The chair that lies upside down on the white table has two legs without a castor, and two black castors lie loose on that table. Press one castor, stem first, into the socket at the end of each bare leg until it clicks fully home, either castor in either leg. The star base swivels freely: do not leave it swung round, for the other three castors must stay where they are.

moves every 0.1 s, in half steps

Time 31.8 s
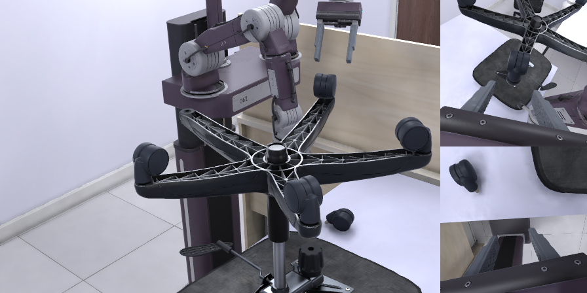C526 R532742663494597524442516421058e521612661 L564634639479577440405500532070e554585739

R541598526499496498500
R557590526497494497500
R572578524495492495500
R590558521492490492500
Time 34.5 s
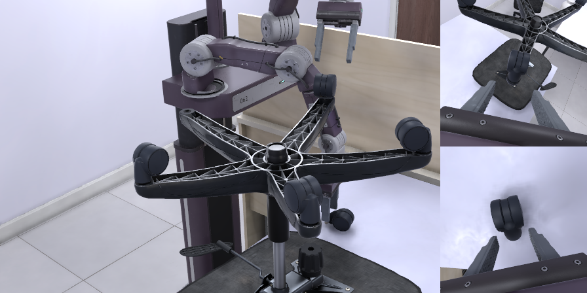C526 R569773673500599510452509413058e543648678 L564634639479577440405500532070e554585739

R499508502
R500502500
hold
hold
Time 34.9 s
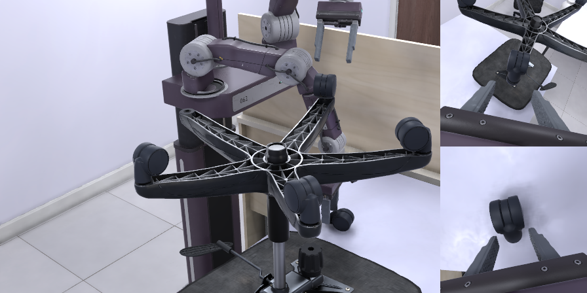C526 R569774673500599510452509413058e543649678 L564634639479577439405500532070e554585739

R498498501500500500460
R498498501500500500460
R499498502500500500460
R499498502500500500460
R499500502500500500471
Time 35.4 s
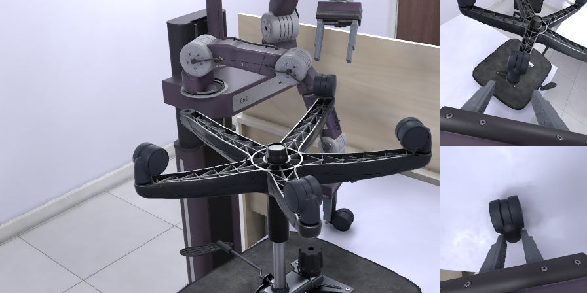C526 R569774673500599510452509413028e543649678 L564634639479577439405500532070e554585739

hold
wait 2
R498486501
R496472501
R487460503506500500500
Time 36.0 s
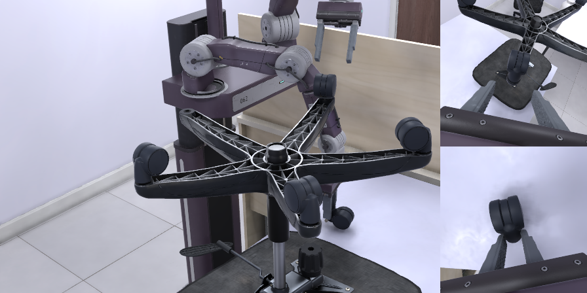C526 R569771673500599510452509413028e543647678 L564634639479577440405500532070e554585739

R471460507513500499500
R458472509519502499500
R450484509521504498500
R453490506522506494500
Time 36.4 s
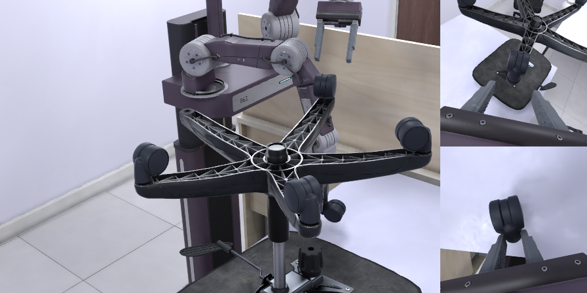C526 R561766675502598522451520415028e539640671 L564634639479577439405500532070e554585739

R457492505521506491500
R463490500518506486500
R468488495515508483500
R471486486511508482500
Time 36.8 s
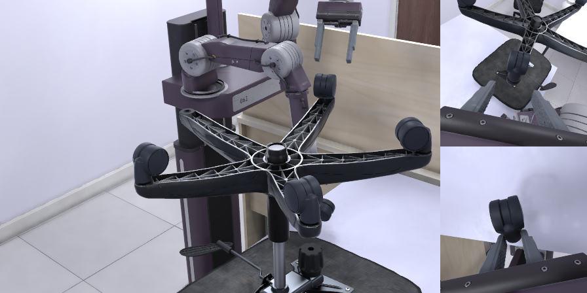C526 R554764674512593535449536422028e532639661 L564634639479577439405500532070e554585739

R471482477507510483500
R465472468503512482500
R459460462499512483500
R452442457494510486500
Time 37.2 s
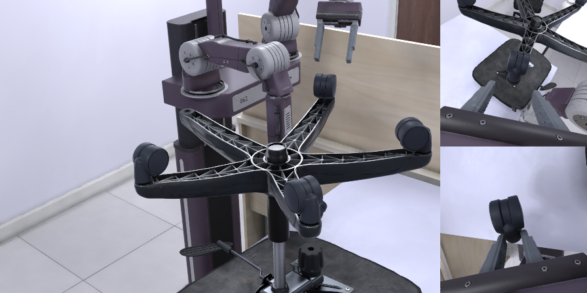C526 R546758667527589535448545427028e521634651 L564634639479577439405500532070e554585739

R445428460493508490500
R443416465493504494500
R447410473495500496500
R450406478494500498500
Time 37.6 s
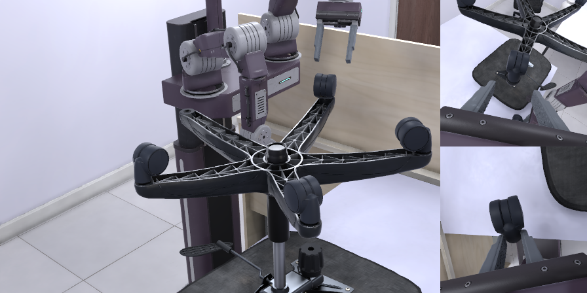C526 R535741659534589529448544427028e507617647 L564634639479577440405500532070e554585739

R452404480494500500500
R453402481492498500500
R453402481492498500500
R454404479490500499500
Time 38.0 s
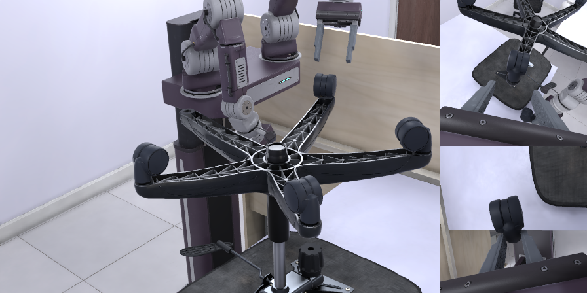C526 R525721653536590523448540425028e494598655 L564634639479577440405500533070e554585739

R455404477488502499500
R458402474487504496500
R458402472485504494500
R458402472483504493500
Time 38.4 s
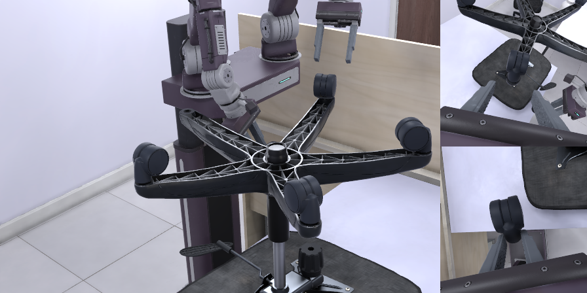C526 R515700648540591513446534423028e483584671 L564634639479577440405500533070e554585739

R456402471483504493500
R456402471483506493500
R454402471481506493500
R452402470479508492500
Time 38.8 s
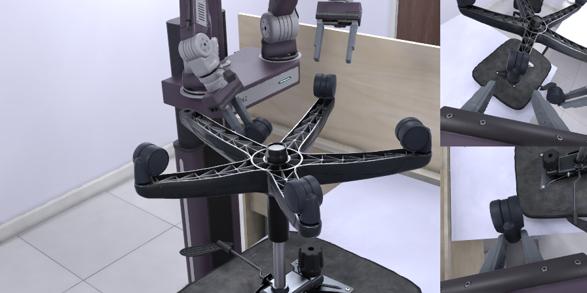C526 R506680641545589499445527421028e476576689 L564634639479577440405500532070e554586739

R450404470479508494500
R447406467479508494500
R444408464478510496500
R439414458478512496500
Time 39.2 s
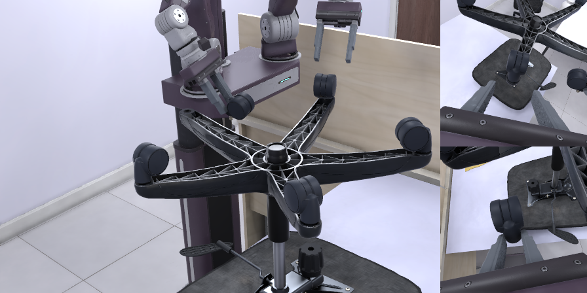C526 R495660634549585482440518422028e475575702 L564634639479577440405500532070e554585739

R436418455478512498500
R430424452478514498500
R427430449479514500500
R427444450481514501500
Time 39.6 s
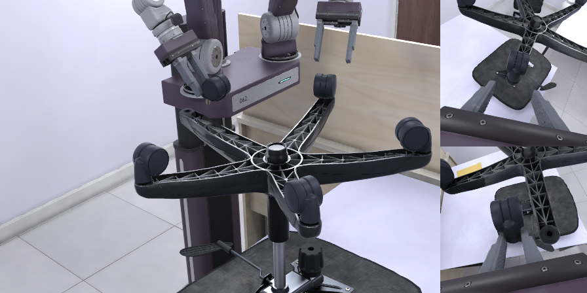C526 R480644624548580464434507426028e475575703 L564634639479577439405500532070e554585739

R434460455483512501500
R450482463487510501500
R469498471491508502500
R483504485 L501500502
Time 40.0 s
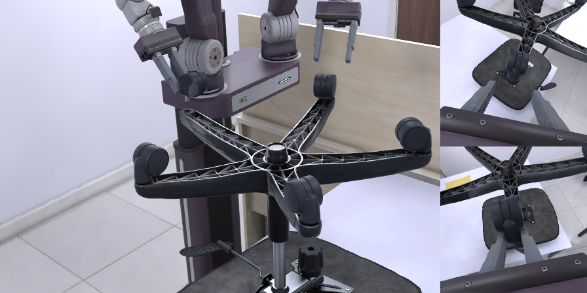C526 R469640615545576454428500430028e472575699 L564634639479577439405500532070e554585739

hold
hold
hold
R501498502
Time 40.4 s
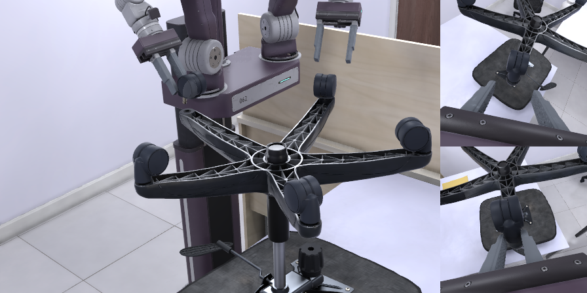C526 R469640615545576453428499431028e472575699 L564634639479577439405500532070e554585739

hold
R503498503
hold
hold
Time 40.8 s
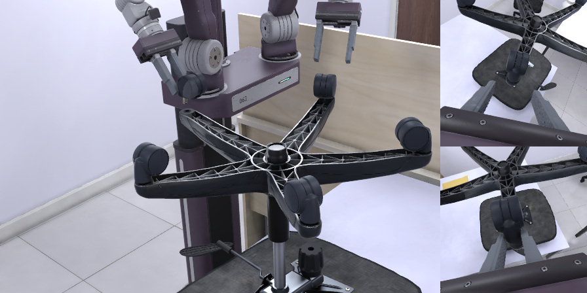C526 R469640614545576453428499431028e472575699 L564634639479577440405500532070e554586739

R501498504499500498500
R501498502
hold
R501498502498502499500
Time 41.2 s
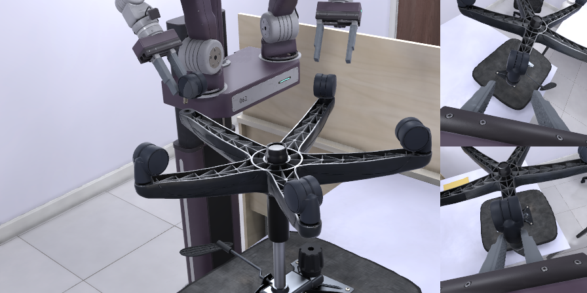C526 R469640614545576453428500431028e472575699 L564634639479577440405500532070e554585739

R501498502495502496500
R501500502492500492500
R504500501489500489500
R502502501489502489500
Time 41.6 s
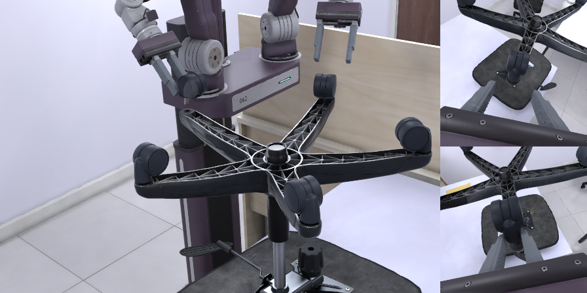C526 R469640614549571449427500431028e472575699 L564634639479577440405500532070e554585739

R502502501491502489500
R502500501492500492500
R501498502493500494500
R501498502
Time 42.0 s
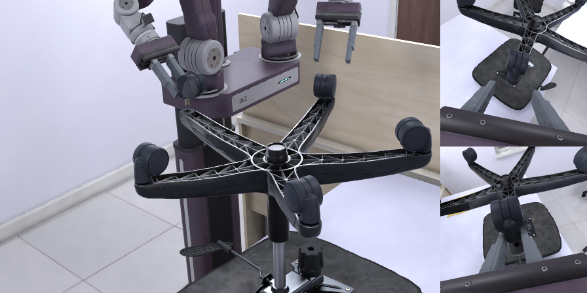C526 R469641614553564444427501432028e471575699 L564634639479577440405500532070e554585739

hold
R501498502498500499500
hold
hold
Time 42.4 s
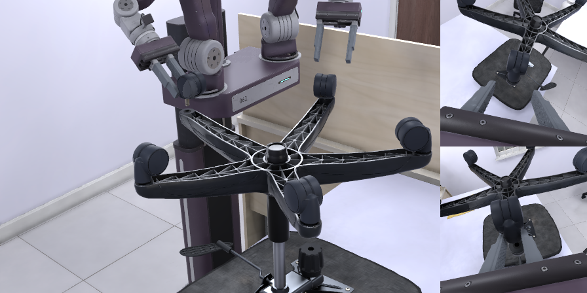C526 R469641614553563443427500432028e471575699 L564634639479577440405500532070e554585739

R501500502
R501504502498500499500
R501508504
R501510504
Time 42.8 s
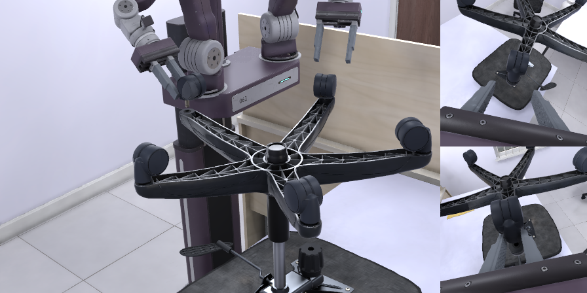C526 R469642614553563443427500432028e470575698 L564634639479577440405500532070e554585739

R501512502
R501510502
R501508502
R501508504
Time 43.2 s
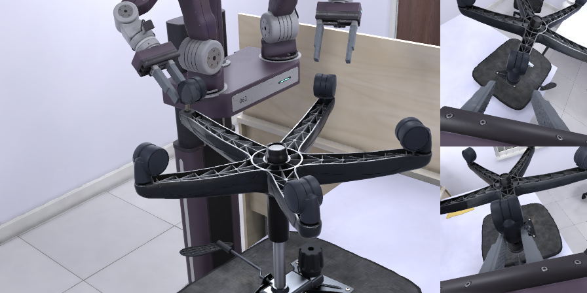C526 R469645614553563443427500432028e470575697 L564634639479577440405500532070e554585739

R501504504
hold
hold
hold
R501506502
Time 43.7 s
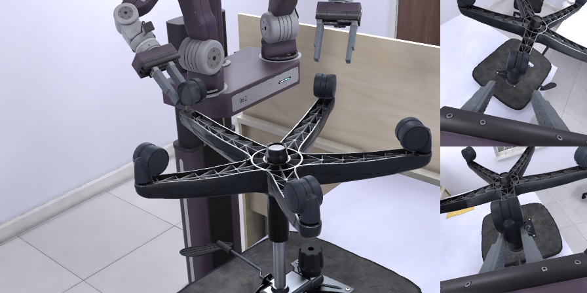C526 R469646614553563443427500432028e470575697 L564634639479577439405500532070e554585739

R501514502
R501524502
R502530501
R505536495507500504500
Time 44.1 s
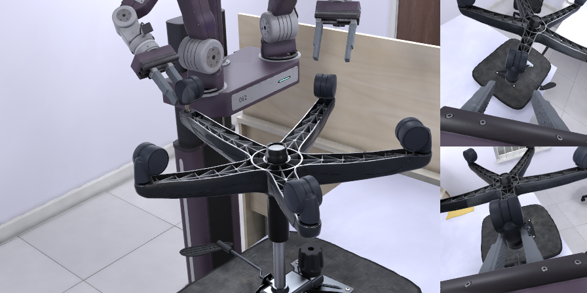C526 R468647616554561441427499432029e468575696 L563634641479577439405500532070e554585739

R510538488
R513538485509498505500
R515534483507498504500 L508504488
R517536484507500506500
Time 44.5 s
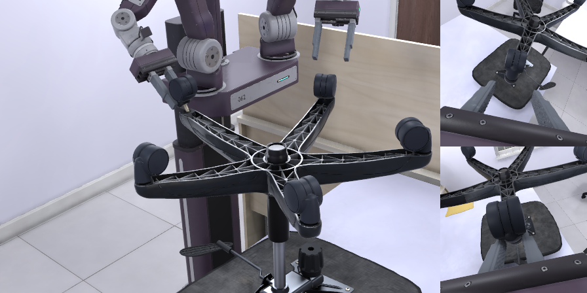C526 R467650616553562443427500432031e468576695 L563634641479577439405500532070e554586739

R517536482
R516530481507500504500
R515524483
R514510485506498502500
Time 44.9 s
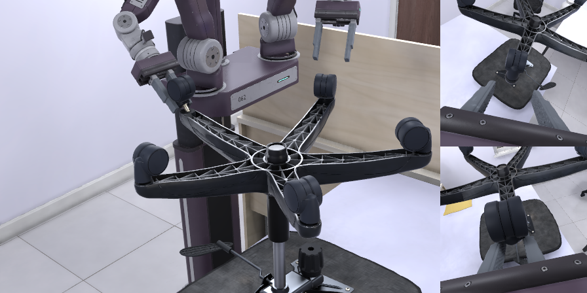C526 R468652616552564443426500432031e468576695 L563634641479577439405500532070e555586738

R514500485502498499500
R514492485499500498500
R511490489
R510490494498500499500
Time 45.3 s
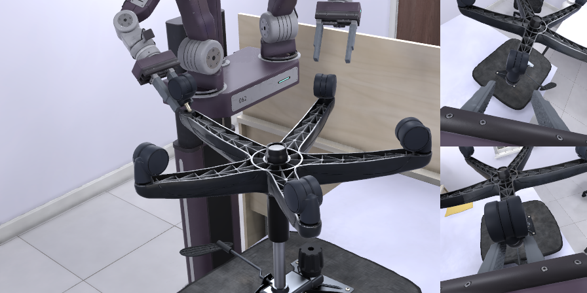C526 R469651614553563443427500432031e468576695 L564634639479577439405500532070e554586739

R504488501
L501498504
hold
hold
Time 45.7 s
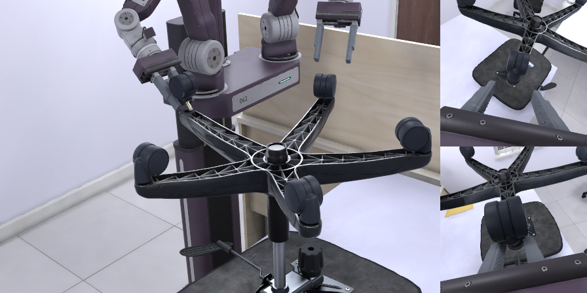C526 R469649614553563443427500432031e469576696 L564634639479577440405500532070e554586739

hold
hold
R501488502
R501476504
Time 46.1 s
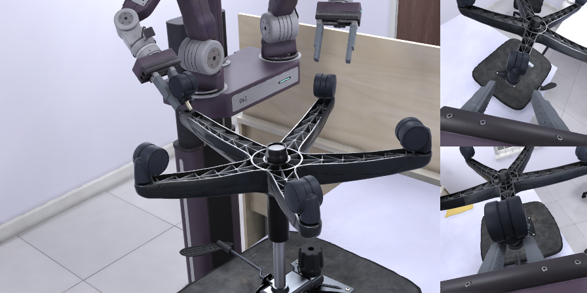C526 R469649614553563443427500432031e469576696 L564634639479577440405500532070e554586739

R501466504 L501498504
R501464502
R501472502
R501480502
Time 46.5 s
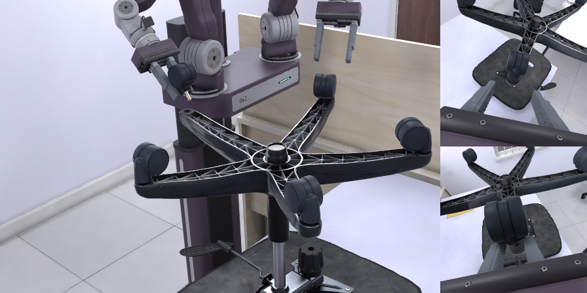C526 R469642614553563443427500432031e471575698 L564634639479577439405500532070e554585739

hold
hold
hold
R501498502497500495500
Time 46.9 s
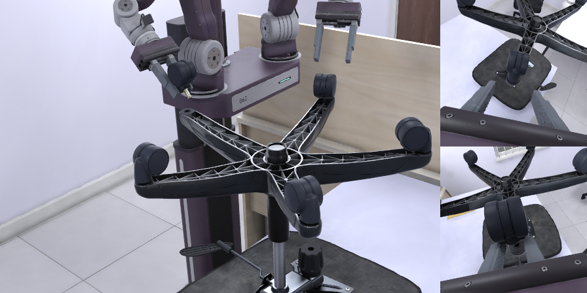C526 R469641614553563443427500432031e471575699 L564634639479577440405500532070e554586739

R501498502493500490500
R499500502489502487500
R498500499486502484500
R500500500486502484500
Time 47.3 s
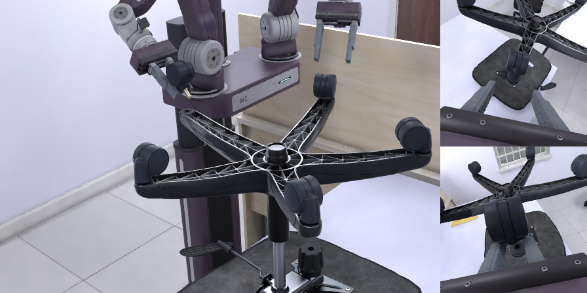C526 R469641613558553438426502432031e468576697 L564634639479577440405500532070e554586739

R499500502486502484500
R501500502488502484500
R501500502489500487500
R501500502493500490500
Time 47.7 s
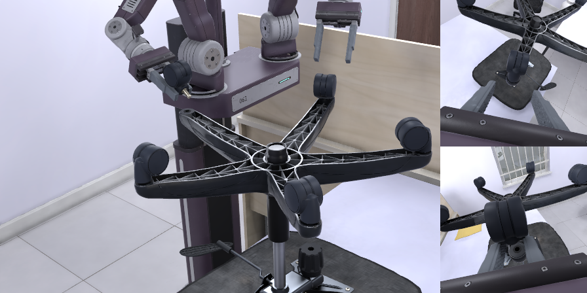C526 R469642613563541434426504433031e464577694 L564634639479577440405500532070e554585739

R501498502494502492500
hold
R501498504
hold
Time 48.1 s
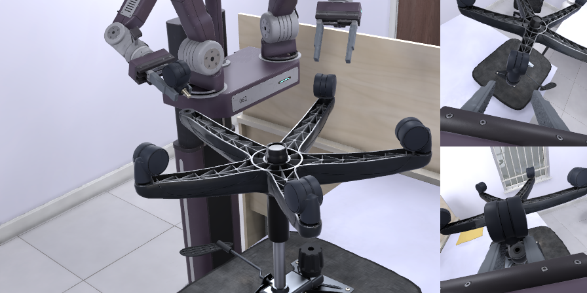C526 R469642613563537432426505433031e463577693 L564634639479577439405500532070e554585739

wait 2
R503500503
R505502504502500501500
R503504503
R501508502
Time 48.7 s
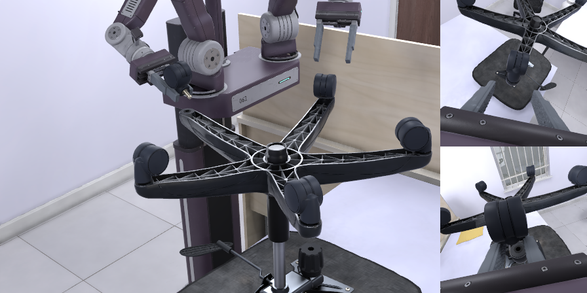C526 R470643613563538432426506433031e463577693 L564634639479577440405500532070e554585739

R501512502
R501512502
R501510502
R501506502
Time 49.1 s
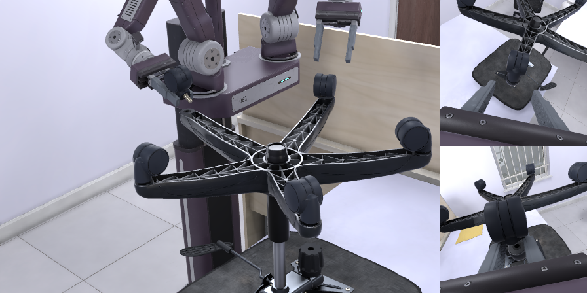C526 R470646613563538432426505433031e461577692 L564634639479577440405500532070e554585739

R501502504
R501500504
hold
hold
R501506502
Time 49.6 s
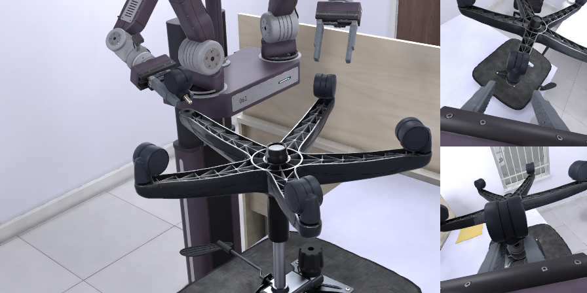C526 R470646613563538432426505433031e461578692 L564634639479577439405500532070e554585739

R501514502
R501518502
R499518502
R499520502501500502500
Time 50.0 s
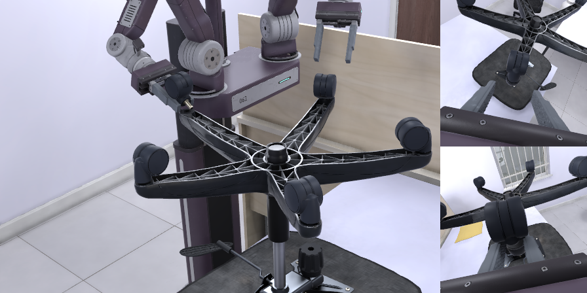C526 R470650613563537432426505433031e459578690 L564634639479577440405500532070e554585739

R501522502503500503500
R501532502509500505500
R499538502513500506500
R498502493500500500500
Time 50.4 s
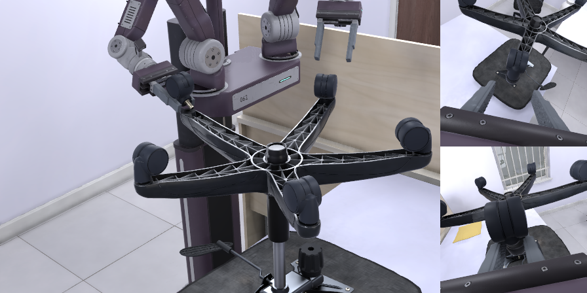C526 R470650614563536431426502433031e458579688 L565634640479576439405500532070e554585739

hold
hold
hold
hold
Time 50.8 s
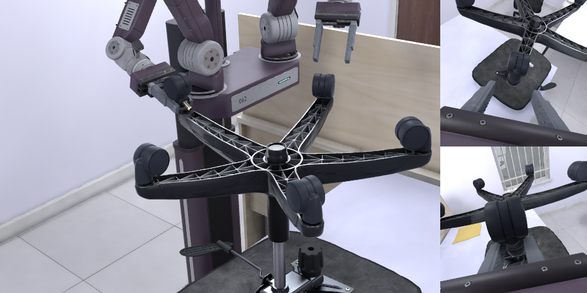C526 R469650612563535431426502433031e458579689 L563634639479577440405500532070e554586739

hold
R503500503
hold
hold
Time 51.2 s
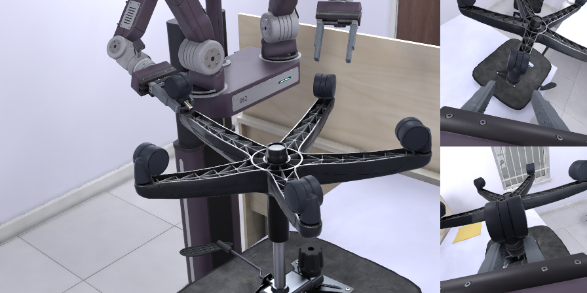C526 R470650613563536431426502433031e458579689 L564634639479577439405500532070e554586739

R502490501
R503478503
R503466503
R501462504
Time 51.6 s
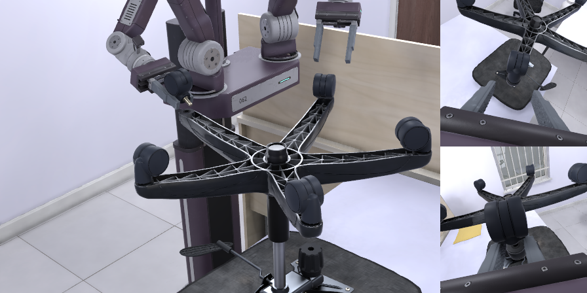C526 R470646612563536431426503433031e461578691 L564634639479577440405500532070e554586739

R501468504
R501480502
R500490500
hold
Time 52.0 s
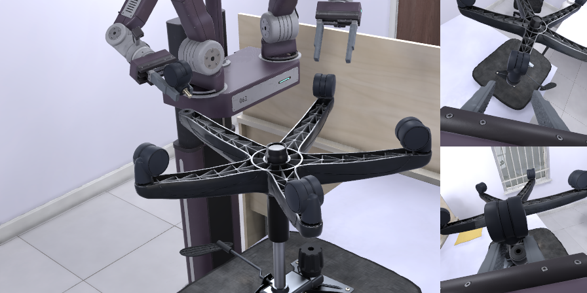C526 R470642613563536431426503433031e463577693 L564634639479577439405500532070e554586739

hold
hold
R503496505
R500500506
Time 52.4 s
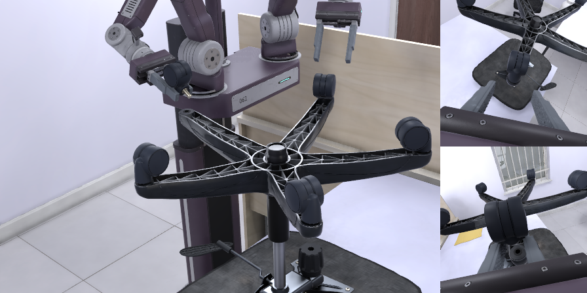C526 R470642612563536431426503433031e463577693 L564634639479577440405500532070e554585739

R500506508500498500500
R500510508
R501512504
R501512502
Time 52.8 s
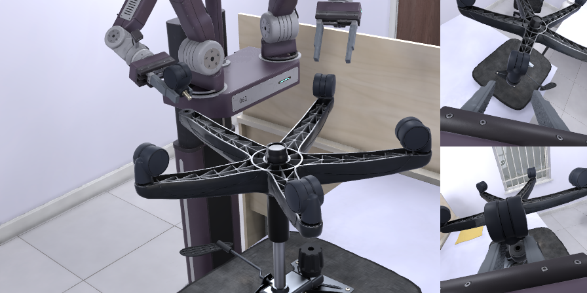C526 R469644613564536432426503432031e461577692 L564634639479577440405500532070e554586739

R501510502
R501510504
R501508504
R501506502
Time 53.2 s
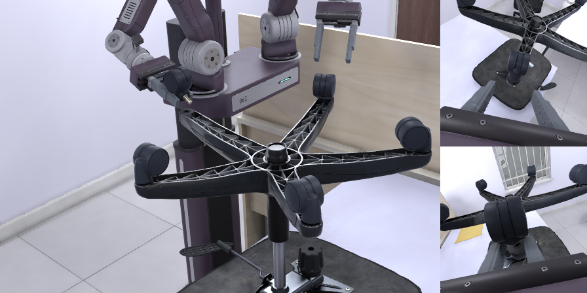C526 R469646614564536432426503432031e460578691 L564634639479577439405500532070e554585739

hold
hold
hold
R501490502
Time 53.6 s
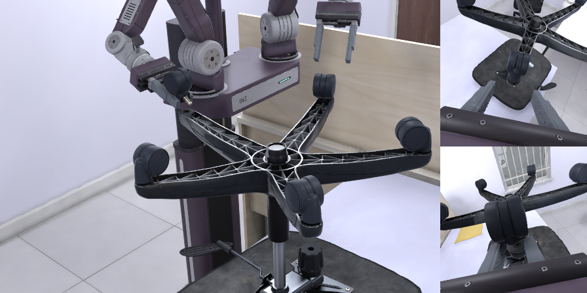C526 R469647613564536432426503432031e460578691 L564634639479577440405500532070e554585739

R501484502
R501480504
R501480504
R501484502
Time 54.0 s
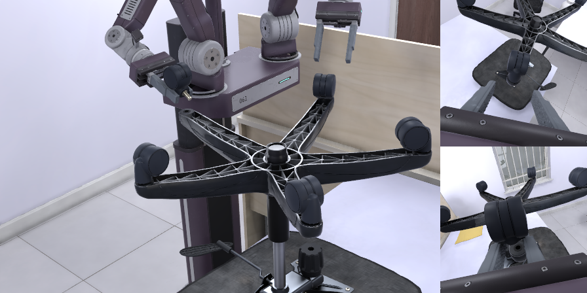C526 R469643614564536432426503432031e462577692 L564634639479577440405500532070e554585739

R501488502
R501492502
hold
hold
R501502504498500499500
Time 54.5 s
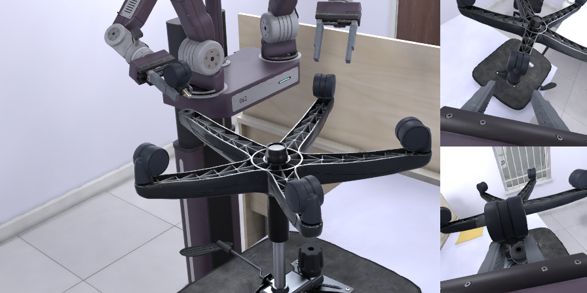C526 R469642613564536432426503432031e462577693 L564634639479577440405500532070e554585739

R501508504497500497500
R501510504
R501512504
R501512502
